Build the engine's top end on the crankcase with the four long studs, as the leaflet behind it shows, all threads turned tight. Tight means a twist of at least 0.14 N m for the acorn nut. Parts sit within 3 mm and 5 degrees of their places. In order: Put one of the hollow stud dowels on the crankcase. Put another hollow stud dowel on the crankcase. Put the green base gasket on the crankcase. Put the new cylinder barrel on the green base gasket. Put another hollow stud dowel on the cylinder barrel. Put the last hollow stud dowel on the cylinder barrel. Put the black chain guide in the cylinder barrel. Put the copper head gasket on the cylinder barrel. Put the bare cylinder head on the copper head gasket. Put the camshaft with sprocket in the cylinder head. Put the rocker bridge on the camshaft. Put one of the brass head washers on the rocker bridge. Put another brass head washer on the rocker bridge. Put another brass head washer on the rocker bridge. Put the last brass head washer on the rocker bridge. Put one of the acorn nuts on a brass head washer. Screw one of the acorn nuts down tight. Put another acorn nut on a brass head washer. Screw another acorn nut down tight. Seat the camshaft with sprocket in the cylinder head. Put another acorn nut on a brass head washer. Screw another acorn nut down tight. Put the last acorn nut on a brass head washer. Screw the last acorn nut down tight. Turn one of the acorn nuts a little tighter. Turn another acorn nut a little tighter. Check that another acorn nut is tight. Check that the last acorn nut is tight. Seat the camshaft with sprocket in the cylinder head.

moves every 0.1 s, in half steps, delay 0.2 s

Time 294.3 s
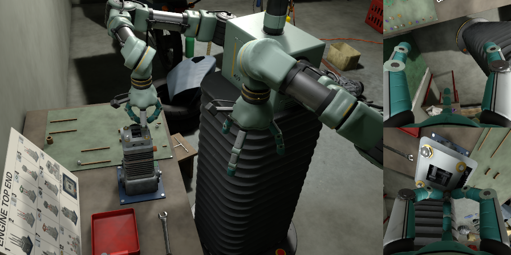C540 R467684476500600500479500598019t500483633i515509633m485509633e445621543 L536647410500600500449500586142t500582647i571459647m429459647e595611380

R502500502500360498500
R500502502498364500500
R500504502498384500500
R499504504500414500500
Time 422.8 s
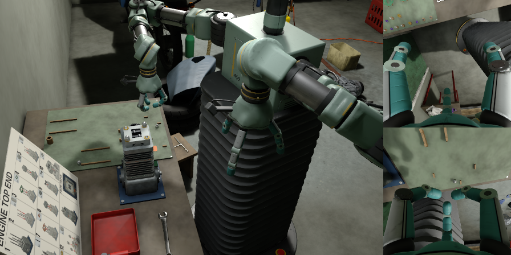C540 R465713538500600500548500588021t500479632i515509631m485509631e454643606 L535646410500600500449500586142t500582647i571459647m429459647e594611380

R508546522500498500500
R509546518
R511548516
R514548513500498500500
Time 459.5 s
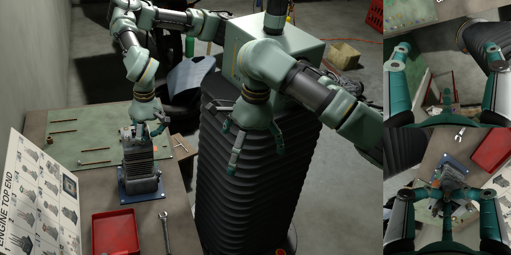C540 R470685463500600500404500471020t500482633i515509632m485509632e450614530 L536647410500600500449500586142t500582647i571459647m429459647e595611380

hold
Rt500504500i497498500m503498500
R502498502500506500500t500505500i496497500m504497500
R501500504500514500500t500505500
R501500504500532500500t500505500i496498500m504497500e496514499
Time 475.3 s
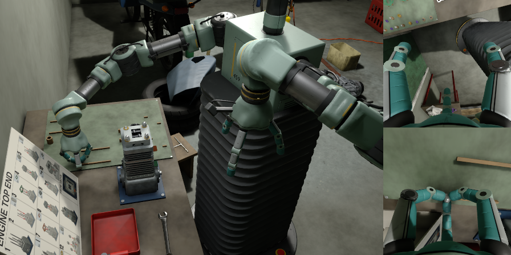C540 R404740489500600500599500483008t500488631i511506632m490505632e446663542 L535647410500600500449500586142t500582647i571459647m429459647e595611380

R543376488498396500500
R554384486500380500500
R560394485500374498500
R564406484502372498500
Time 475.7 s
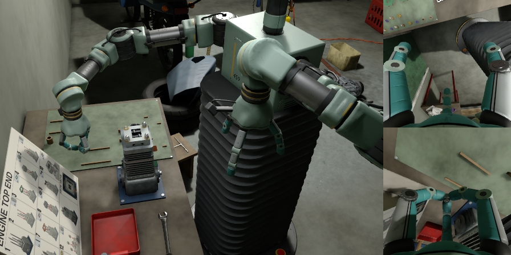C540 R409720487500600499595501532008t500488631i511506632m490505632e443650548 L536646410500600500449500586142t500582647i571459647m429459647e595611380

R565412482500372498500
R569418481500372500500
R573420481500374500500
R579422478500372500500
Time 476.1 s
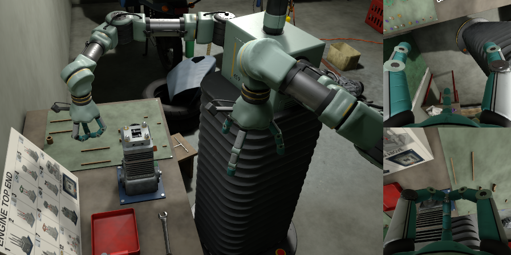C540 R421703483500600500542500591008t500488631i511506632m490505632e442636550 L536647410500600500448500586142t500582647i571459647m429459647e595611380

R586422476500374498500
R593426473500378498500
R597432472500388498500
R590448474500412498500
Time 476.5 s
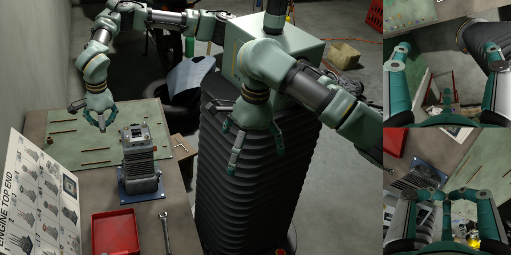C540 R435689479500600500464500593008t500488631i511506632m490505632e443624549 L536647410500600500449500586142t500582647i571459647m429459647e595611380

R579466478500440498500
R553490488500468500500
R529506495
R510512500
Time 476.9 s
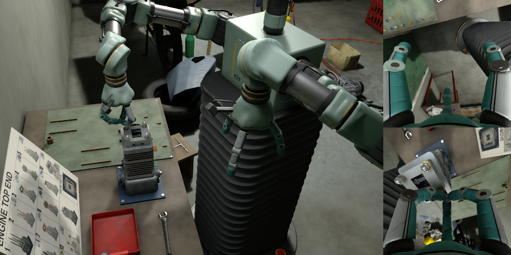C540 R451681474500600501423500563008t500488631i511506632m490505632e446615544 L536647410500600500449500586142t500582647i571459647m429459647e595611380

R502508502
hold
hold
hold
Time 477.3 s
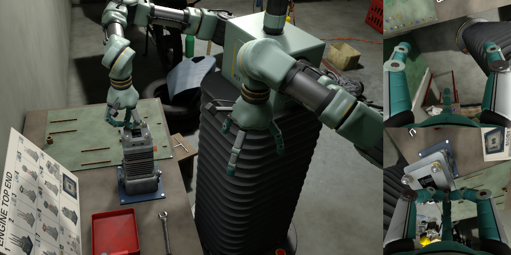C540 R453683473500600500421500561008t500488631i511506632m490505632e446616543 L535647410500600500449500586142t500582647i571459647m429459647e595611380

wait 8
R501498504
hold
Rm509496494
hold
hold
R500500502
R499504504
R501506504
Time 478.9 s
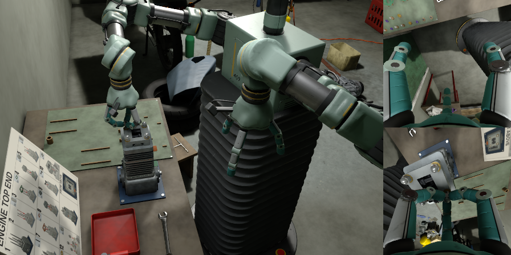C540 R453683473500600500421500561008t500488631i511506632m490505632e446616543 L536647410500600500449500586142t500582647i571459647m429459647e595611380

R501508504498500500500
R501508504
R499508504
R501504504
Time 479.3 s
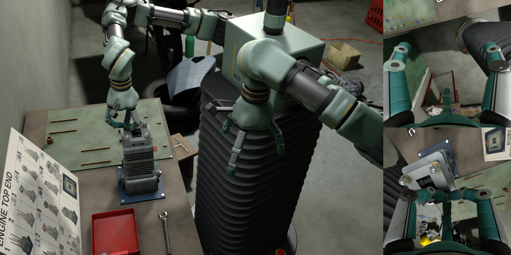C540 R453684473500600500421500561008t500488631i511506632m490505632e446617543 L536647410500600500449500586142t500582647i571459647m429459647e595611380

hold
hold
R500502502500520500500
R500502502502544500500
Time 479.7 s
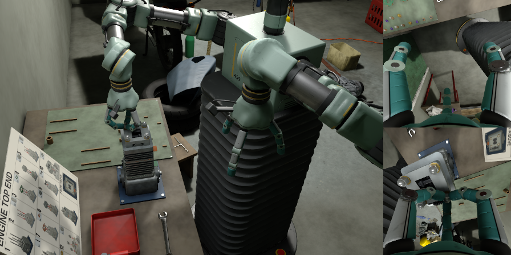C540 R453685473500600499421500561008t500488631i511506632m490506632e446618544 L536647410500600500448500586142t500582647i571459647m429459647e595611380

R500502502502578500500
R500502502500604500500e495526495
R500502502500622500500
R500502502500628500500
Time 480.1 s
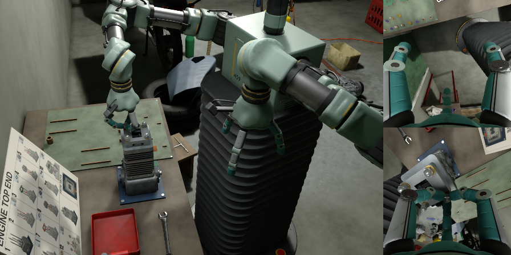C540 R453685473500600500437500578008t500488631i511506632m490506632e446618543 L536647410500600500449500586142t500582647i571459647m429459647e595611380

R500502502500630500500
R500502502500630500500
R500502502500632500500
R500502502500632500500
